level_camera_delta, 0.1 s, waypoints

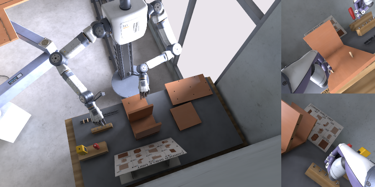R -249 1280 378, 26 91 -31, 41 -40 -82, 0, tips 21 44 80, 17 48 125, 6 44 75, -10 40 66, -23 38 59. L 6 1346 604, -3 91 -42, -16 41 90, 0, tips 21 -44 80, 17 -48 124, 6 -44 74, -10 -40 66, -22 -39 60. Base. Camera 1412, 0 90 43, 100 0 0

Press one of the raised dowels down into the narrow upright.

R500501498500499501500t500500500i500501500m500500500r500500501l500500501 L501519500502500500500t500500500i500499500m500500500r500500501l500500500 B500500500
